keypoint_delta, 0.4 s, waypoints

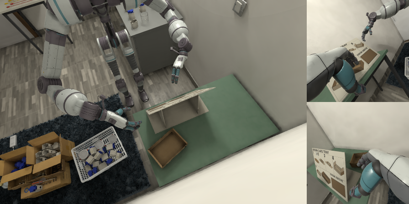R -194 853 346, 54 69 48, 60 9 -80, 88, tips 21 4 153, 30 112 155, 6 112 154. L 81 963 683, -15 83 -53, 23 55 80, 82, tips 21 -7 154, 30 -109 154, 6 -109 155. Base. Camera 1820, -8 89 45, 100 9 0

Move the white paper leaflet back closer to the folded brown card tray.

R483479519446550483518504464t500483499i499516499m500516500 L500500500499498497501503504i500500500m500500500 B500500500
